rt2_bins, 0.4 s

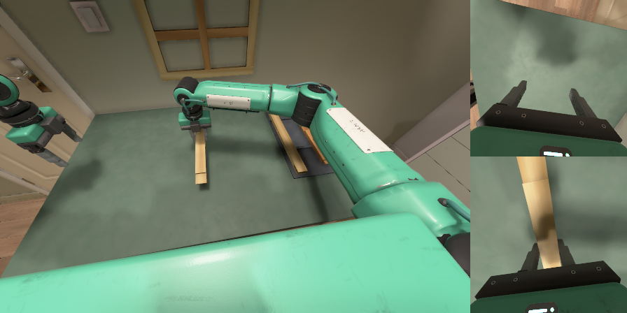R 604 67 866, 2 -1 -100, 0 -100 1, 37. L 513 456 964, 0 0 -100, 100 2 0, 90. Base. Head -9 53. Camera 129 -9 1344, 60 -9 -80, -15 -99 0

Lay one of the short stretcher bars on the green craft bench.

0 109 203 125 129 130 128 255 128 128 128 128 128 128 46 128 128 128 128 128
